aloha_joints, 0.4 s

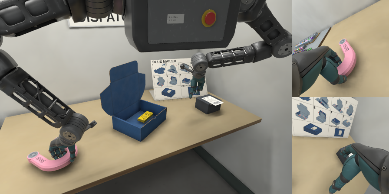R joints -7 63 -58 139 -5 -90 120, 234 -245 155, -6 14 -99, 69 -71 -14, 96, tips 15 -12 123, 24 106 124, 6 106 125, -10 41 66. L joints -44 74 -55 114 -42 -70 156, 32 431 42, 1 1 -100, -70 -72 -1, 35, tips 15 -22 124, 21 -72 125, 4 -71 126, -13 -78 122. Torso joints 534. Base. Camera -581 265 577, 87 -24 -43, -27 -96 0
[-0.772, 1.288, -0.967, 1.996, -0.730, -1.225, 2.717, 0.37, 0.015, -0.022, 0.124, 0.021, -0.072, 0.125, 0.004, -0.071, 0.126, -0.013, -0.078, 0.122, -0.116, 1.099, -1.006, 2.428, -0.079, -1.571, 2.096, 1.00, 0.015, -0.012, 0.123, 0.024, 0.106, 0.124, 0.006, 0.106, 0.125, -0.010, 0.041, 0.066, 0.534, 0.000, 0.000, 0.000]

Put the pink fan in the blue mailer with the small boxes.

[-0.867, 1.481, -0.996, 2.269, -0.775, -1.385, 2.710, 0.20, 0.016, -0.051, 0.115, 0.020, -0.057, 0.121, 0.005, -0.060, 0.122, -0.013, -0.074, 0.122, -0.118, 1.101, -1.007, 2.429, -0.079, -1.571, 2.097, 1.00, 0.015, -0.012, 0.123, 0.024, 0.105, 0.124, 0.006, 0.106, 0.125, -0.010, 0.041, 0.066, 0.534, 0.000, 0.000, 0.000]
